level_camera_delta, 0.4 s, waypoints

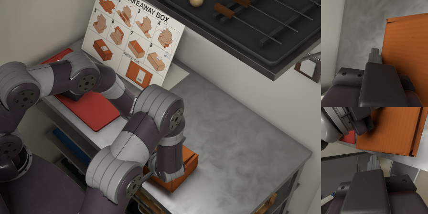R -44 1191 833, -29 74 61, 73 58 -36, 0. L 62 1246 965, 68 73 7, -54 57 -62, 0. Base. Camera 1311, 0 75 66, 100 0 0

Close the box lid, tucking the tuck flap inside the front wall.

R543510510500500500500 L501498501510500491504 B500500500
